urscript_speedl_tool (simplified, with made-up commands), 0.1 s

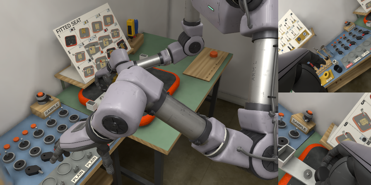R -198 781 1035, 0 100 0, -84 0 54, 31, tips 15 23 124, 22 69 125, 5 70 125, -12 43 56, -28 40 51. L -131 488 375, -4 100 -8, 87 0 -49, 96, tips 15 12 123, 26 -105 124, 5 -106 125, -16 -106 122, -40 -102 103. Base. Camera 893, -2 62 79, 100 3 0

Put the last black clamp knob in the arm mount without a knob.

right: speedl(in_tool([0.000, 0.000, 0.000, 0.00, 0.00, 0.00]), a=5)
right: rq_move(211)
right: set_thumb([0.000, 0.000, 0.000])
right: set_index([0.000, 0.000, 0.000])
right: set_middle([0.000, 0.000, 0.000])
right: set_ring([0.000, 0.000, 0.000])
right: set_little([0.000, 0.000, 0.000])
left: speedl(in_tool([0.000, 0.000, 0.000, 0.00, 0.00, 0.00]), a=5)
left: rq_move(0)
left: set_thumb([0.000, 0.000, 0.000])
left: set_index([0.000, 0.000, 0.000])
left: set_middle([0.000, 0.000, 0.000])
left: set_ring([0.000, 0.000, 0.000])
left: set_little([0.000, 0.000, 0.000])
set_base([0.000, 0.000, 0.00])
